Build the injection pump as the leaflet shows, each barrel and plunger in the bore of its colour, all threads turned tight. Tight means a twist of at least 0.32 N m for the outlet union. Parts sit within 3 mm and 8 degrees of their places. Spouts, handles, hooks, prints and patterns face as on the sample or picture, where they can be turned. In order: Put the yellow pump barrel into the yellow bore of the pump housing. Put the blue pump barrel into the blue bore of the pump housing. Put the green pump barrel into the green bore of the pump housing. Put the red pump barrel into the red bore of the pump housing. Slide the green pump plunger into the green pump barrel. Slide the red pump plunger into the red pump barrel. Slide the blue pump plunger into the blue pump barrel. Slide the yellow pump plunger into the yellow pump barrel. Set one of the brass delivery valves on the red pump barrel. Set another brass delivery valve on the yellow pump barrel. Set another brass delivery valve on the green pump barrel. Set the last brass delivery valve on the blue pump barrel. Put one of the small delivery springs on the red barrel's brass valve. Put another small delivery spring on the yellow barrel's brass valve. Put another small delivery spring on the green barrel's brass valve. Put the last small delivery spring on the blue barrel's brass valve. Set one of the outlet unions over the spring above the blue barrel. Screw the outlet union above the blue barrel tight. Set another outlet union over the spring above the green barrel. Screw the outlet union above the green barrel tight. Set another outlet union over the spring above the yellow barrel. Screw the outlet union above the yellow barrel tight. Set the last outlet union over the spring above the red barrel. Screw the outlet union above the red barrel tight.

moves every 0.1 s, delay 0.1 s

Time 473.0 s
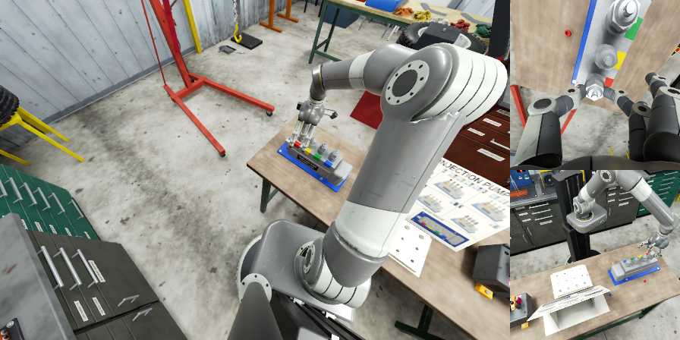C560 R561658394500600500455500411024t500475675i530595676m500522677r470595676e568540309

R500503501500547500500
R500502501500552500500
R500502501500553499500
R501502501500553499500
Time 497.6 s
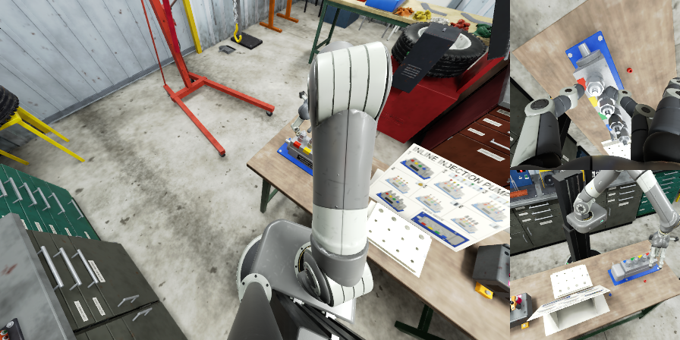C560 R561656394500600500590500543037t500469676i530623658m500529678r470625657e535540310

R500500500500448500500
R500500500500448500500
R501500500500448500500
R501500499500448500500
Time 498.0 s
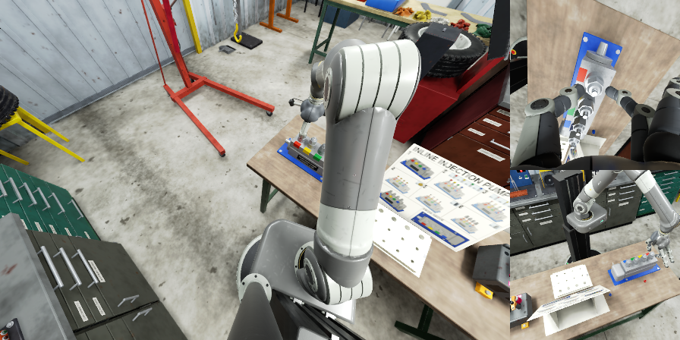C560 R561656394500600500532500595037t500469676i530623658m500529678r470625657e542539309

R500499499500448500500
R500499500499449500500
R500500500499449500500
R500501500500449500500
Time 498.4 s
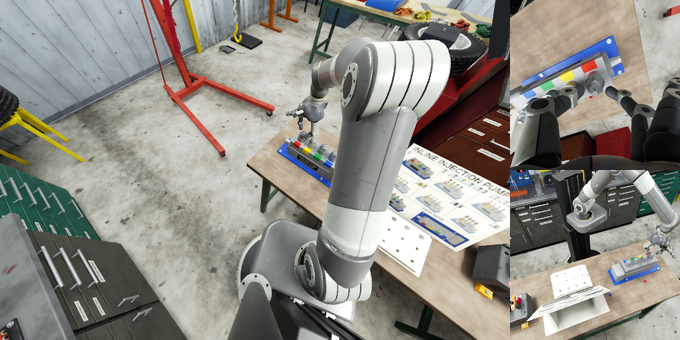C560 R561655394500600500454500589037t500469676i530623658m500529678r470625657e549538309

R500500500500449500500
R500499500500448500500
R500500500500455500500e508500499
R500500500500466500500
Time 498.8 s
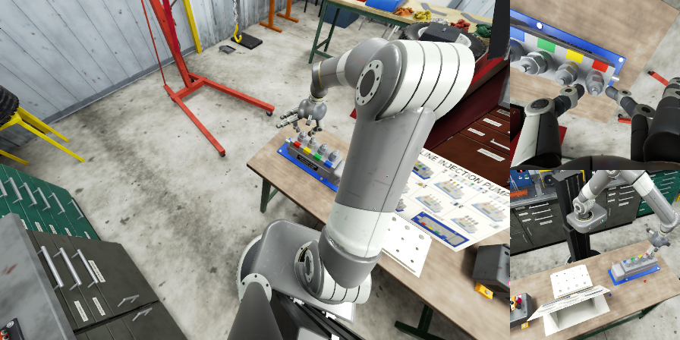C560 R561655394500600500405500530037t500469676i530623658m500529678r470625657e555538308

R500503500500480500500
R501508500500493500500t500501500
R500509500t500505500m500495500
R499505500500500500500
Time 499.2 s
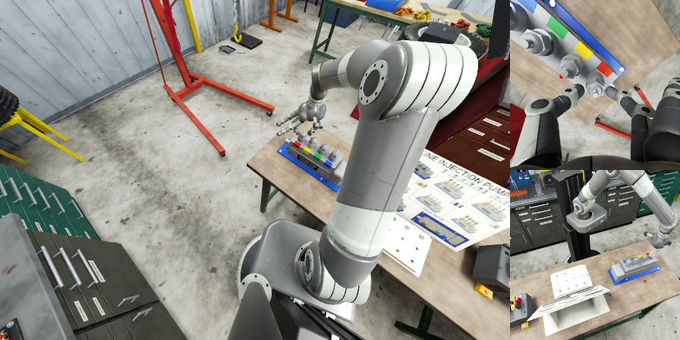C560 R561658394500600500400500505036t500469676i530623658m500529678r470625657e557538309

R500502500t500505500
Rt500505500m500495500
R500501500500511500500t500501500m500499500
R500500500500529500500t500510497i500499501m500482494r500496503
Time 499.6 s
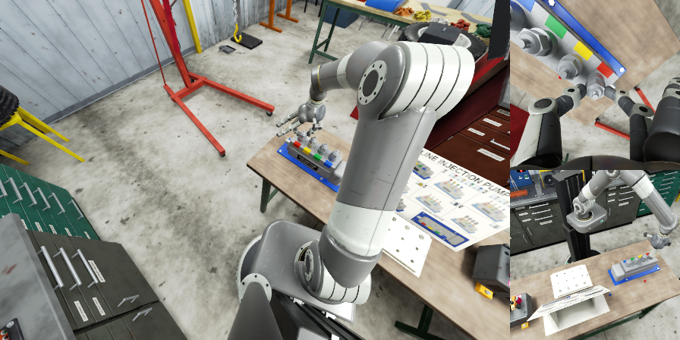C560 R561659394500600500400500507028t500474676i530623658m500525678r470625657e557539309

R499500500500542500500t500520492i500496504m500467486r500493506
R500501500500550500500t500527488i500492507m500459479r500493506
R500500499500553500500t500527488i500491507r500492506
R500500499500554500500t500528488i500492506m500460479r500492506
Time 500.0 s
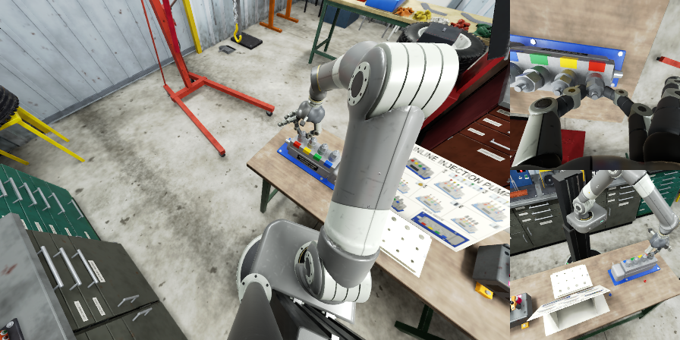C560 R561659394500600500426500567024t500475675i530618663m500522677r470618662e553539310

R500500500500554500500i500492506r500492506
R500499500500554500500i500492505r500492505e482501502
R500499500500554500500i500493505r500492505
R500500500500554500500i500497502m500459479r500492505
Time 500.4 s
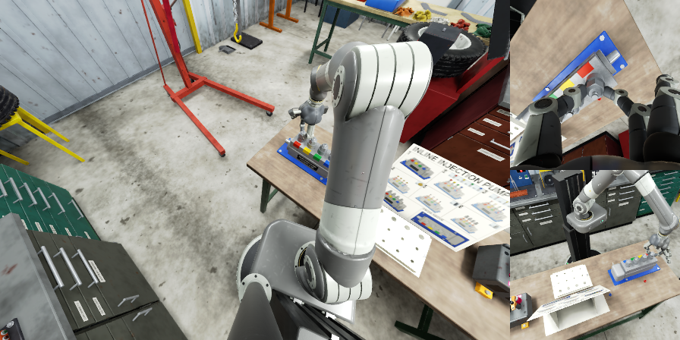C560 R561659394500600500500500600024t500475675i530608670m500522677r470609669e546540311

R500499500500551500500i500496502r500492505
R500499500500546499500i500501499r500492504
R499499500500531499500
R500499500500513500500i500506496r500496502
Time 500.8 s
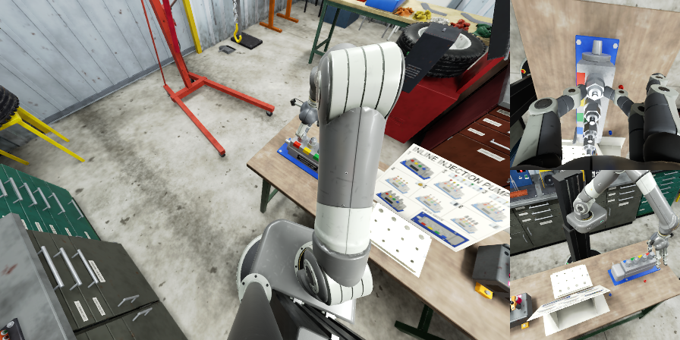C560 R561659394500600500567500575024t500475675i530602674m500523677r470599674e539541311

Rr500496502
hold
hold
hold
hold
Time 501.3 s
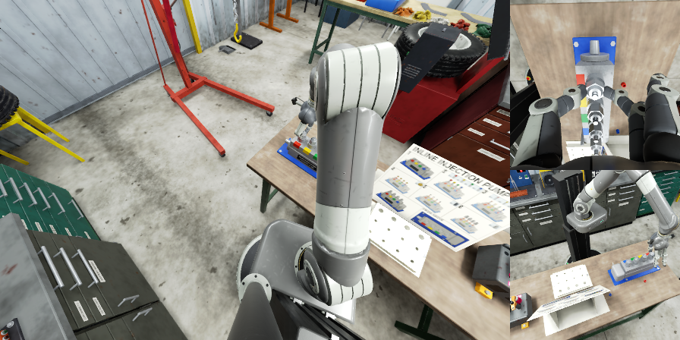C560 R561659394500600500570500571024t500475675i530603674m500522677r470595676e539541311

hold
R500498501
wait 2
R500499501500512500500
R500499501500524500500
R500498501500528500500
R500498501500526500500
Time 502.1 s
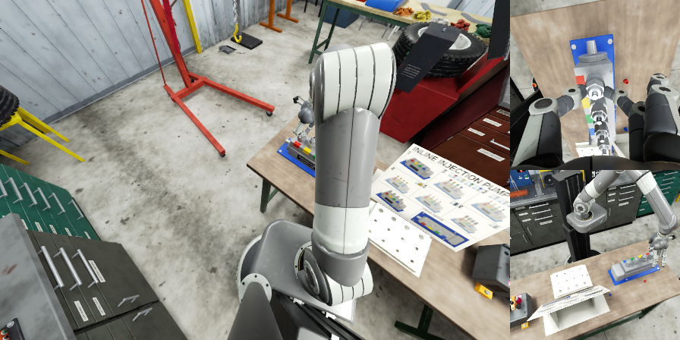C560 R561659394500600500581500558024t500475675i530603674m500522677r470595676e537541312

R500499501500517500500
hold
hold
Rt500521492i500504498m500468486
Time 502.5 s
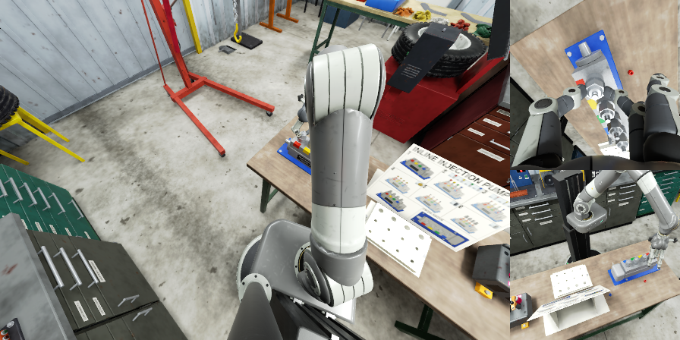C560 R561659394500600500593500538024t500475675i530603674m500523677r470595676e535542312

Rt500507498i500502499m500488497
Rt500499500i500501500m500501500
Rt500498500i500498501m500502500
R500499501500502500500t500497500m500503500
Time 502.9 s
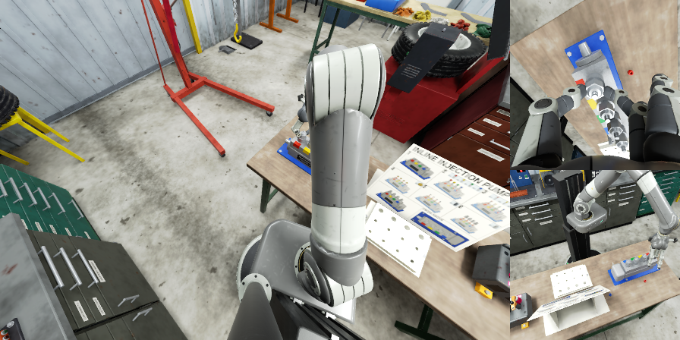C560 R561659394500600500593500538026t500474676i530604673m500523678r470595676e535542312

Rt500497500i500498501m500503500
Ri500503498m500503500r500504498
hold
Ri500512492r500515492
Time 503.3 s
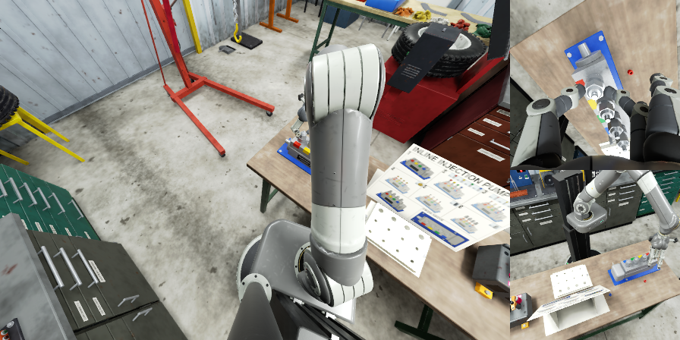C560 R561659394500600500593500536033t500471676i530602674m500527678r470595676e535542312

Rt500499500i500514490m500501500r500519489
Ri500513490r500519488
Rt500499500i500512491r500515489
Ri500508493r500510492
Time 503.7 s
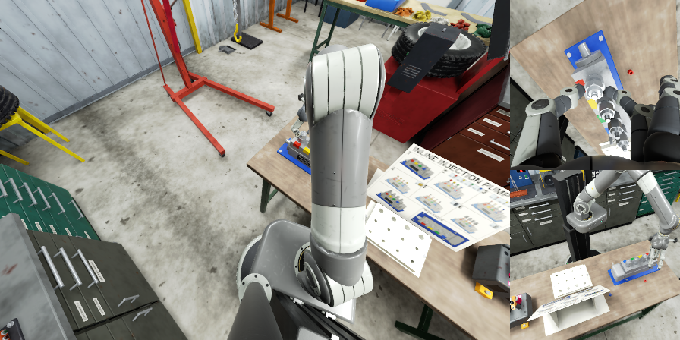C560 R561659394500600500593500536035t500470676i530616664m500528678r470613666e535542312

Rr500507494
Ri500503498
hold
hold
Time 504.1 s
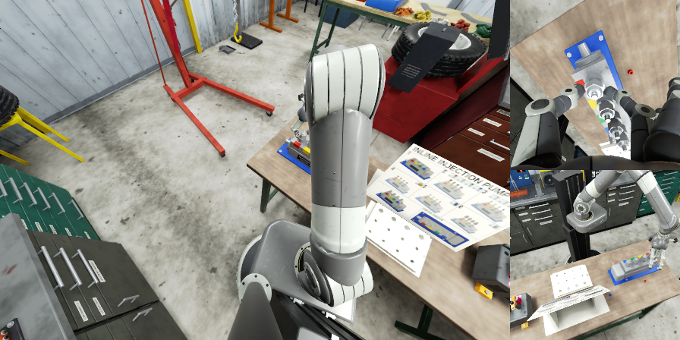C560 R561659394500600500593500536036t500469676i530624657m500529678r470624658e535542312

R500500499
R500501499
hold
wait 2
R500493500
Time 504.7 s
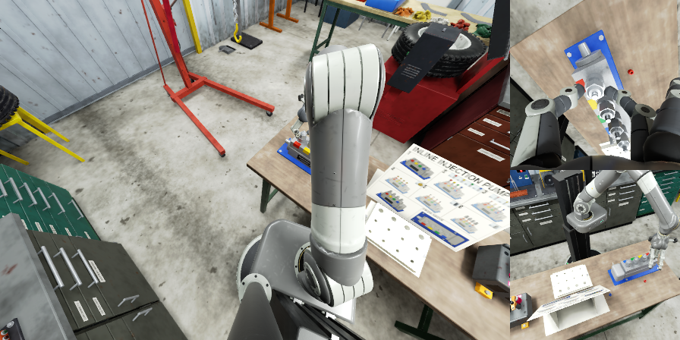C560 R561659394500600500593500536036t500469676i530624657m500529678r470624657e535542312

R500486500
R500474499
R498465496
R491466489
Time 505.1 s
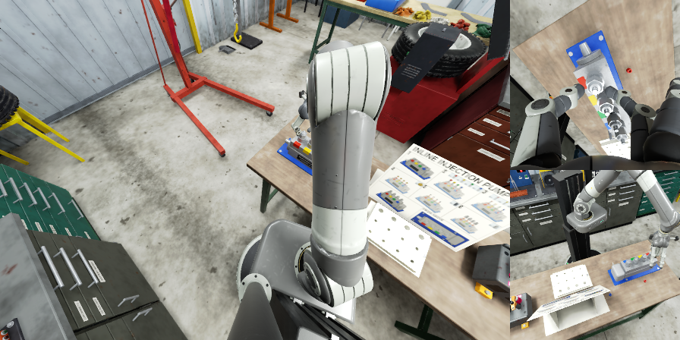C560 R561653394500600500593500536036t500469676i530624657m500529678r470624657e535540309

R484474482
R484484483
R490492489
R496498495
